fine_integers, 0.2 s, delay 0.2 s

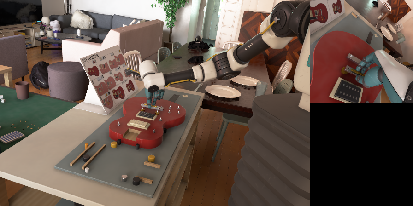R 246 -654 92, 0 0 -100, -65 -76 0, 9, tips 13 33 125, 24 56 125, 6 59 125, -10 42 56, -22 42 51. Base. Camera 655 433 604, -34 -85 -40, -94 33 9
24634,-65373,9215,-29440,10920,-30,934,1339,3318,12502,2426,5645,12544,607,5860,12463,-1001,4210,5624,-2185,4177,5106,0,0,0

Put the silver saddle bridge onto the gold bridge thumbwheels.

24749,-65411,8240,-29259,11372,-29,0,1576,4629,12149,2230,4996,12338,567,5409,12270,-1044,4154,5668,-2134,4140,5105,8,14,1
